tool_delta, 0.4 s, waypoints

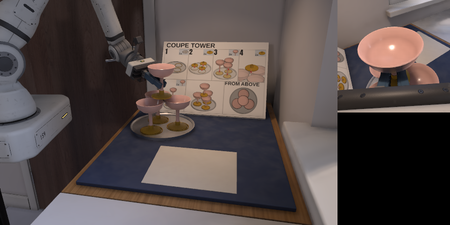R -32 251 943, 68 43 -60, -66 0 -75, 11. Camera 422, -1 35 94, 100 2 0

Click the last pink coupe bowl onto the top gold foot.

R496500501500503500497
